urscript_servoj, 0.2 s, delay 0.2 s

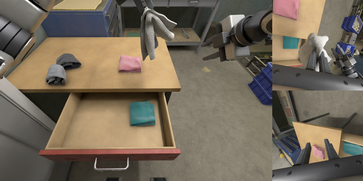R joints 84 68 -74 118 68 -67 -48, 509 -252 994, 63 16 -76, -75 -13 -65, 39. L joints 90 10 -52 73 84 -95 -115, 516 -39 1105, 15 -49 -86, 2 -87 50, 10. Torso joints 357. Base. Head 0 49. Camera 119 0 1227, 66 0 -75, 0 -100 0
servoj([1.4596, 1.1818, -1.2923, 2.0600, 1.1850, -1.1721, -0.8382]) # right
rq_move(165) # right
servoj([1.5641, 0.1666, -0.9118, 1.2719, 1.4702, -1.6648, -2.0111]) # left
rq_move(232) # left
set_torso([0.357])
set_base([0.000, 0.000, 0.0000])
set_head([-0.0008, 0.8513])

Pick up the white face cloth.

servoj([1.4311, 1.2845, -1.2032, 2.0878, 1.4575, -0.9701, -0.9656]) # right
rq_move(170) # right
servoj([1.5623, 0.1680, -0.9100, 1.2745, 1.4707, -1.6621, -2.0105]) # left
rq_move(241) # left
set_base([0.000, 0.000, 0.0003])
set_head([-0.0035, 0.8532])
